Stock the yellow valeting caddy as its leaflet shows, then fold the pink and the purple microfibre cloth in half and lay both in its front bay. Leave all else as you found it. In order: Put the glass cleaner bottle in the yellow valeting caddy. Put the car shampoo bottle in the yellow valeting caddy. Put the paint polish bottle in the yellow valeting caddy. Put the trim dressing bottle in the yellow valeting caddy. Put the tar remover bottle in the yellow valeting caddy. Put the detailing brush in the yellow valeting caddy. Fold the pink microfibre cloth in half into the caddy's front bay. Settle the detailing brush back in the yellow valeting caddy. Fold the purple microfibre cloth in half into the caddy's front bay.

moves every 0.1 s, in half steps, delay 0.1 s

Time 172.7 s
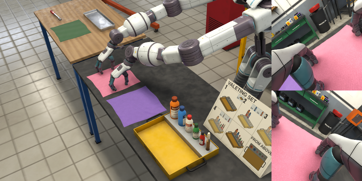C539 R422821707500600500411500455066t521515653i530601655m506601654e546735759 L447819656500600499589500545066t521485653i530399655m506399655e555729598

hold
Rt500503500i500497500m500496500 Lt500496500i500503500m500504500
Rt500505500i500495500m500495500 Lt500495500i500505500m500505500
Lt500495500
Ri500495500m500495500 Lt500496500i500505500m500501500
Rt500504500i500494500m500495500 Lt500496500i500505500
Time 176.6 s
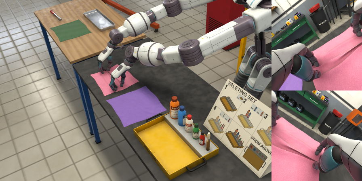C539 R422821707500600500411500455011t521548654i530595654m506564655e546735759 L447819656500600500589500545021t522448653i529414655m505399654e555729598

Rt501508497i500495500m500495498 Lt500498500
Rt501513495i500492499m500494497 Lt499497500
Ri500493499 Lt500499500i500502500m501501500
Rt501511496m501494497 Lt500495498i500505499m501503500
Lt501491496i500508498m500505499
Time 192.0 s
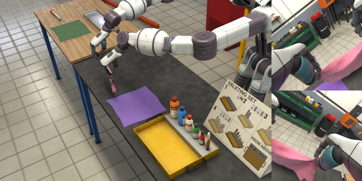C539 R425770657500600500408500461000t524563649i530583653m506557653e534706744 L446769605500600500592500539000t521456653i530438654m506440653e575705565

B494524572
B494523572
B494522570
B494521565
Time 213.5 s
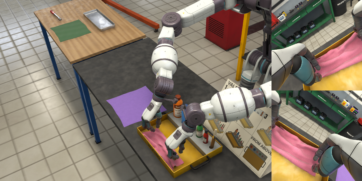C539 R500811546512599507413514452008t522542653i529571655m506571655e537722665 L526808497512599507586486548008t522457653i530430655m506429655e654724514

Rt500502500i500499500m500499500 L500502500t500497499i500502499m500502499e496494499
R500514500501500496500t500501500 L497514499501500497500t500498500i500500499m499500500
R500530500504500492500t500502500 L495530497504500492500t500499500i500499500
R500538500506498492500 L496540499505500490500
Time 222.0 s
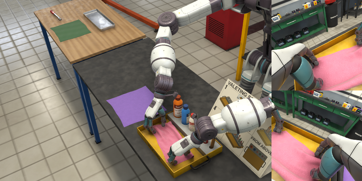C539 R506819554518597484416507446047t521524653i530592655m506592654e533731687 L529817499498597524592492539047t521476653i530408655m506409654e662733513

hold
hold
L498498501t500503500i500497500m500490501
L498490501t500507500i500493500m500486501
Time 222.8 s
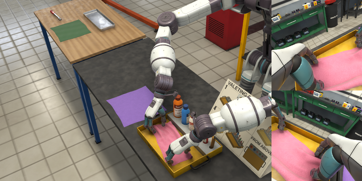C539 R506819554518597484416507446047t521524653i530592655m506591655e533731687 L528813499499597524592492539073t521487653i530397655m506390655e663730512

Rm500502501 L495490518502496499500t500512500i500489500m500494500
L496500520502494499500t500512500i500489500m500491500
L496500520t500509500i500491500m500492500
Rm499502500 L496500520499496498500i500495500
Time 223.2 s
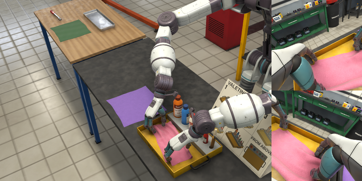C539 R506819554518597484416507446047t521524653i530592655m506591655e533731687 L527811503498597524590491543098t521501653i530383655m506383655e663729512

L496500520501496497500
L495502523502496499500
L496502520500496500500
L497502516499496498500
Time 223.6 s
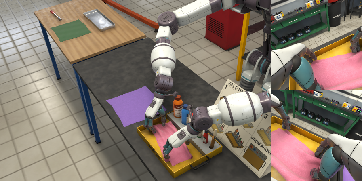C539 R506819554518597484416507446047t521524653i530592655m505592654e533731687 L526811508498597525589490545105t521504653i530379655m506380655e662728512

Rm500501501 L499500509
hold
hold
Rm501502501
L500504500t500502500i500498500m500498500
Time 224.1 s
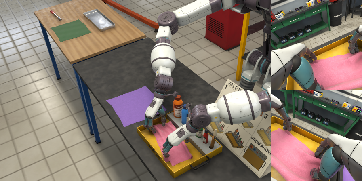C539 R506819554518597484416507446047t521524653i530592655m506592655e533731687 L526811509499597524588490546105t521504653i530379655m506380655e662728512

L504514501t500506500i500494500m500494500
L509524501t501509499i500493499m500491500e506504498
L508526499i500494499m500492500
L502520499501500502500
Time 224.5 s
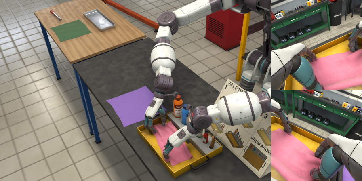C539 R506819554518597484416507446047t521524653i530592655m506592655e532731687 L528815510499597524588490546119t522512652i530374655m506371655e662729512

Rm499501500 L499512498
hold
hold
hold
L504504492
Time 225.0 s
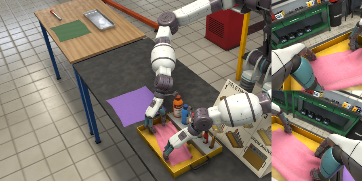C539 R506819554518597484416507446047t521524653i530592655m506592654e533731687 L528816509497597524588491546119t522514652i530370653m506370655e663730512

L508504485
L511504482
L513504481
L512504479
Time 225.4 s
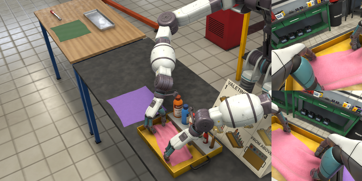C539 R506819554518597484416507446047t521524653i530592655m506592654e533731687 L529816506497597524588491546119t522514652i530370653m506369654e665730512

L510504480
L511504482m499500500
L510504484
L507504489
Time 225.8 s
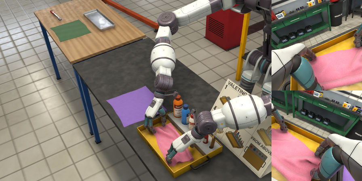C539 R506819554518597484416507446047t521524653i530592655m506592654e533731687 L531816503497597524588491546119t522514652i530370653m506369654e667730511

hold
Lm498500500
Rm500500501
hold
Lm499501500
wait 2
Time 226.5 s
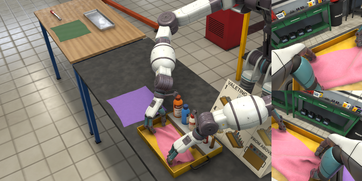C539 R506819554518597484416507446047t521524653i530592655m506592654e533731687 L532816502497597524588491546119t522514652i530370653m506369654e667730511

hold
Lm499501501
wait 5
Rm500501500 Lm499501500
hold
hold
hold
hold
Lm500502501
hold
hold
R500500500 L500502500t500496501i500503501
R500484500t500496500i500503500m500504501e496484501 L503486501t500492501i500507501m500504500
R500464500t500493500i500507500m500509500 L503466501t500489501i500510501m500507500
R498448494505500503500t500491500i500509500m500510500 L501450496497500497500t499489500i500510500m500509499e499466492
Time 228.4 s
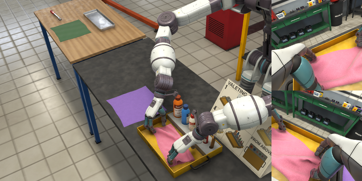C539 R506815554518597484416507446054t521521654i530595655m506596655e532728688 L532812502497597524588491546110t522506653i530378655m506374655e668729510

R501452489512502505500m500506500 L502454493491500492500t499489500i500510500m500510500
R498456480521504506500 L499460492482500489500t500489500i500510500m500511500
R494460475526506509500 L496464487477500486500t500489500i500510500m500511500
R496468474524504509500m500499500 L496474487479500486500t500493500i500511500m500511500
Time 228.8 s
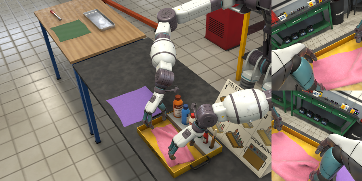C539 R505806552514599494415509448066t521515654i530601655m506602655e532720679 L533804500503599515587490548087t521494653i530389655m506385655e665721509

R496478480519504507500e510468446 L499482490484500490500t500495500i500504500m500511500
R499488490512502505500 L501490496490500495500t500496500i500505500m500505500
R499492496503500503500 Lm500505500
R501500502 L500500500t500494500i500505500m500502500
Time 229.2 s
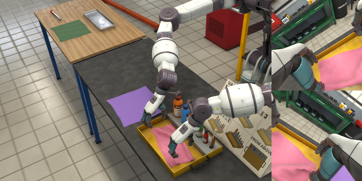C539 R504801548509599505413511451066t521515653i530601655m506601655e534716671 L533800497509599505587490549069t521486653i530398655m506396655e663718509

Lt500501500i500501500
Lt500496500i500503500m500502500
Lt500501500i500499500m500501500
L500502500
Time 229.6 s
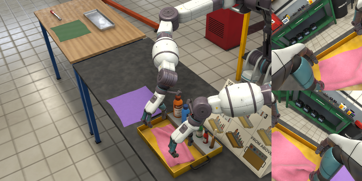C539 R504801549509599505413510451066t521515653i530601655m506601655e533716672 L532800497509599505587490549064t521484653i530400655m506399655e663718510

hold
L500500500
hold
hold
R500502500 L513486508t500498500i500502500m500502500
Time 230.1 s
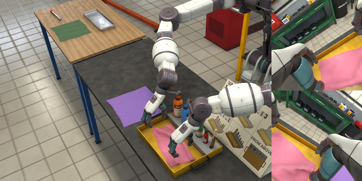C539 R504802549509599505413510451066t521515653i530601655m506601655e533716672 L533800498509599505587490549066t521485653i530399655m506399655e663718510

L528466521t500495500i500505500m500506500
L545444530499498503500i500508500m500505500e550468480
L558434538499498503500t500496500i500505500m500505500e564462476
L569432539497496505500t500496500i500505500m500505500e574466476
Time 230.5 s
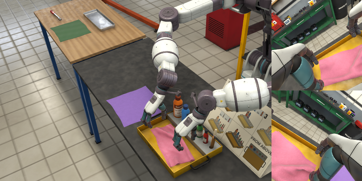C539 R504801548509599505413510451066t521515653i530601655m506601655e534716672 L541789503507600504586492550055t522480653i530406655m506404655e673712505

L575440539496496508500i500504500m500505500e583474478
L582444533494496513500t500496500e596480480
L591454528494496514500t500498500e606488485
L598474519493496517500t500491499i500506499m500504499e615496491
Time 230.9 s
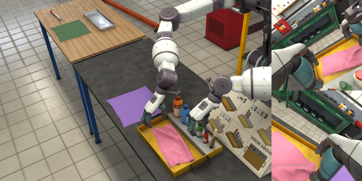C539 R504802549510599505413511451066t521515653i530601655m506601655e533716672 L561776511496600498585505553047t522476653i530410655m506409655e694708501

L600488510493496517500t500498500i501500500m499500500
L581510504495496512500i500499500
L552520498496498508500m500498500
L522516497
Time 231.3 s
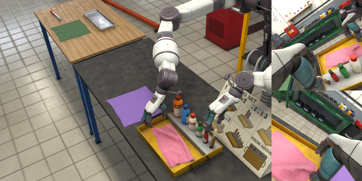C539 R505801549509599505413510451066t521515653i530601655m506601655e534716672 L575777512487599493583515554044t522474653i530410655m505409655e714709502

hold
hold
hold
hold
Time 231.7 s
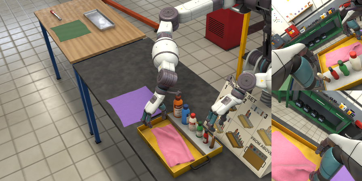C539 R504802549509599505413511451066t521515653i530601655m506601655e534716672 L575778512487599493583514554045t522474653i530410655m506409654e715709502

L502500499
L502500499
L502500499
hold
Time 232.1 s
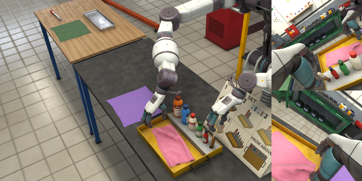C539 R504802549509599505413510451066t521515653i530601655m506601655e534716672 L576778512487599493583514554045t522474653i530410655m506409654e716709502

hold
L499518498501500502500t500498500i500502500m500501500
L497538497i500501500m500501500
L497554497t500491499i500505499m500502500
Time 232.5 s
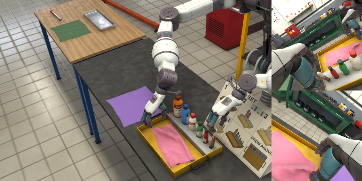C539 R504802549509599505413510451066t521515653i530601655m506601655e534716672 L576782512487599493583515554042t522473653i530411655m506410654e715711502

L495556497t500499500i500501500m500502500e490516501
L495550497501500502500t500495499i500504500e490514501
L495540497t500504500i500499500
L500526500i500499500
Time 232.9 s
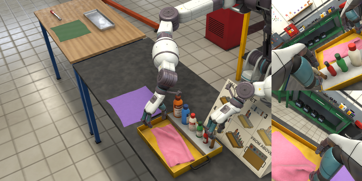C539 R504802549509599505413511451066t521515653i530601655m506601655e534716671 L574794511486599494583515554037t522470653i530414654m506412654e713715502

hold
hold
hold
hold
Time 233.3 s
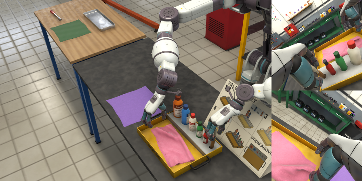C539 R504802549509599505413511451066t521515653i530601655m506601655e534716672 L575794511486599494582515555040t521472653i530412654m506412654e713715502

hold
L498500501
L496500501
hold
hold
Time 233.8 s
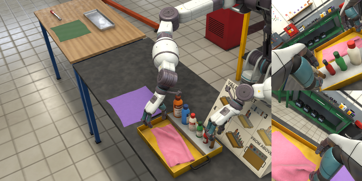C539 R504802549509599505413510451066t521515653i530601655m506601655e534716672 L574794511486599493582515555040t521472653i530412654m506412654e713715502

hold
Lt500497500i500503500m500503500
Lt500496500i500504500m500504500
L500498500i500504500m500504500
Lt500497500i500504500m500504500
Lt500497500i500504500m500504500
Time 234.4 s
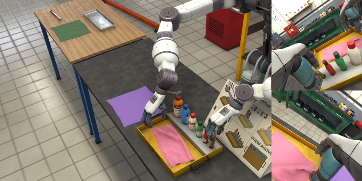C539 R504802549509599505413510451066t521515653i530601655m506601655e534716672 L574794511486599493582515555033t522469653i530416654m506416654e713715502

Li500504500m500504500
Lt500497500i500504500m500504500
Lt500497500i500504500m500504500
Lt500497500i500504500m500504500
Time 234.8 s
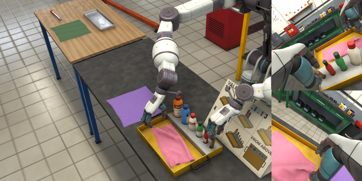C539 R504802549509599505413510451066t521515653i530601655m506601655e534716672 L574794511486599493582515555025t522466653i529421654m506421654e713715502

Lt499497500i500504500m500504500
Lt499497500i500504500m500504500
Lt500497500i500504500m500504500
Lt500496500i500505500m500505500
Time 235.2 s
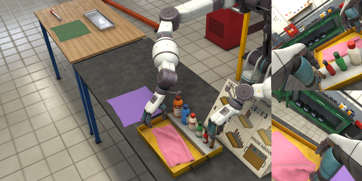C539 R504802549509599505413510451066t521515653i530601655m506601655e534716672 L574794511486599493582515555015t521462653i529426655m506426654e713715502

Li500505500m500505500
Lt500496500i500505500m500505500
Lt500496500i500505500m500499500
Lt500501500i500502500m499500500
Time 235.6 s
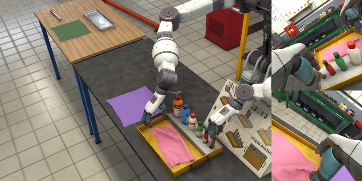C539 R504802549509599505413511451066t521515653i530601655m506601655e534716672 L574794511486599493582515555008t521459653i530431655m506430655e713715502

Lt500496499i500502499m500502499
Lt501493498i500504498m500505498
Lm501503499
Lt501493498i500505498m500504498
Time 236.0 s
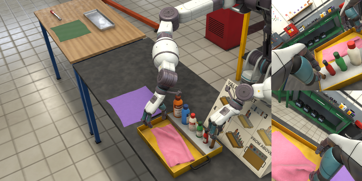C539 R504802549509599505413511451066t521515653i530601655m506601655e534716672 L574794511486599493582515555005t522457653i530433654m506430654e713715502

L502502499
Lm500505498
Lt500493498
Lt500493498m501506498
Lt500492498i500504499
L498500501501500497500m501507498
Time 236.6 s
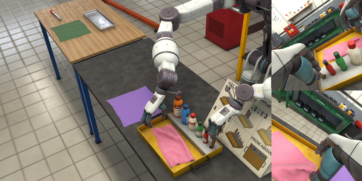C539 R504802549509599505413511451066t521515653i530601655m506601655e534716672 L574794511486599493582515554003t522455652i530435653m505429655e713715502

L493500498504500492500
L488500495505500490500
L484500495508500485500i499502499m500507497
L482500495508500485500t500491497
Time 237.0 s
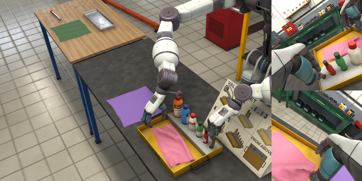C539 R504802549509599505413510451066t521515653i530601655m506601655e534716671 L572793510493600497583507555002t522456653i530437653m506430655e708714502

L486502494506500487500
L491500497503500491500
hold
hold
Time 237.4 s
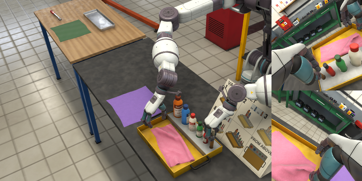C539 R504802549509599505413511451066t521515653i530601655m506601655e534716671 L570793510500600500584500555002t523455652i529436653m505431654e703713501

hold
hold
R495500510 Lt499496499i500502500m501503499
R490500522 L500500500t500501500i500501500m500501500
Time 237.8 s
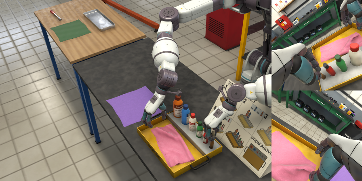C539 R504802549509599505413510451066t521515653i530601655m506601655e533716672 L571793510500600500583500555002t523455652i529436654m505431655e703713502

R482500535 L500498500i500499500m500499500
R479500545 L500494500
R473500555501502502500 L500478500t500500499i500498500m500499500
R470502558e487492552 L500460500t500501500i500498500m500499500e504480499
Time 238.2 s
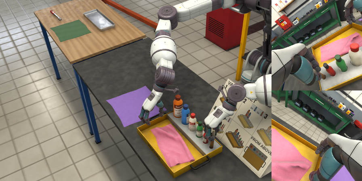C539 R499802559508600505413510452066t521515653i530601655m506601655e531716681 L571791510500600500583500555005t522457652i529435654m505429655e704712501

R471502560498502501500e488492554 L500446500t500505500i500493500m500495499e505474496
R471502562498502501500e489494556 L496442501t500510500i500484500m501489499e501476497
R471504562 L480450515t499512501i500483501m501487500e483482499
R471504560501502502500 L459462528502502499500t499513501i500485501m501488500e458488501
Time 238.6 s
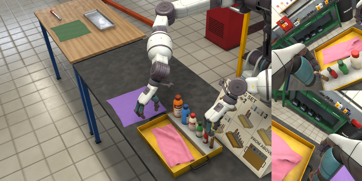C539 R493802572508600504412508453066t521515653i530601655m506601655e528715693 L569780511500600500584500555026t522466653i530421654m506419654e703707501

R469506560 L434478544t499512501i500488501m500490500e430496504
R471510560499502503500 L417494562502504499500t500512500i500489500m500490500e408504508
R469506560499504503500 L411504568502504499500t500512500i500489500m500489500e399508513
R471504562 L411508568502504499500t500511500i500489500m500489500e399510520
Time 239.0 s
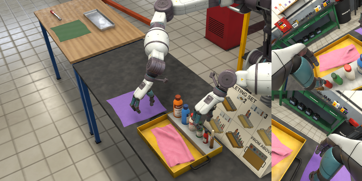C539 R487803583506600503411506454066t521515653i530601655m506601655e527714705 L555777521500600502585499553051t521479653i530408655m506408654e685708502

R473506561499502503500 L415516569502504499500t500506500e400514523
R475506558499502503500 L417518570502504499500t500502500e404516528
R473510561499502503500 L420526572502506499500t500499500e407518532
R471508562499502503500 L417528570501506502500e411518537
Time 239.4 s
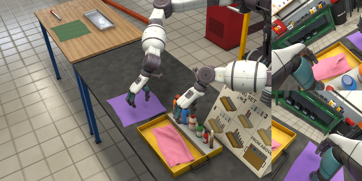C539 R481805596504600502411505456066t521515653i530601655m506601655e527714717 L536781536502600504586497550067t521486653i530399655m506399654e664711508

R473512561499504503500 L420532572501506502500e412522541
R473508559 L422532571499506503500e415524544
R473510561 L424536570499506503500e417526550
R471510562499502503500 L426540572499506503500e418526553
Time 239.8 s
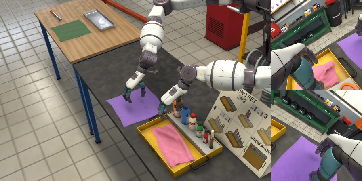C539 R475807609502600501410503457066t521515653i530601655m506601655e529714727 L519788551502600504589497546066t521485653i530399655m506399654e645716518

R473510559 L426540572e421526557
R475514560 L429546573497504503500e423532562
R473512561500502500500 L428548571497504503500e426532565
R473512559499502503500 L430548571497504503500e430532571
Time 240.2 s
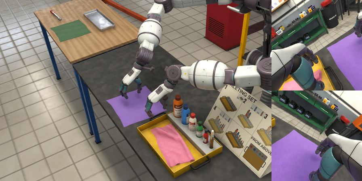C539 R468809624501600501409501458066t521515653i530601655m506601655e530714737 L500798568501600502590498543066t521485653i530399655m506399654e627721531

R475516554 L434556569e435536573
R479512547 L442556567497502503500e442536575
R486512534 L455552550497502503500e458532560
R490510522 L472540532e475524541
